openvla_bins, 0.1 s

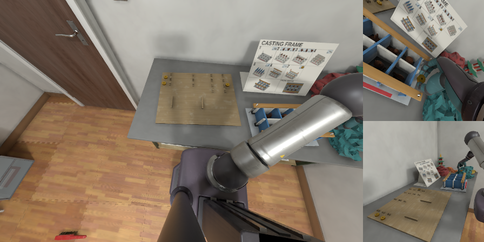R 718 13 581, 0 45 89, 3 -89 45, 20, tips 15 29 124, 24 64 125, 6 63 125, -10 43 56, -22 42 51. Base. Camera 671, 0 -44 -90

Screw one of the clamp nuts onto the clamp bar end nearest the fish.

131 130 127 128 128 128 14 128 128 128 128 128 128 128 128 128 128 128 128 128 128 128 128 128 128
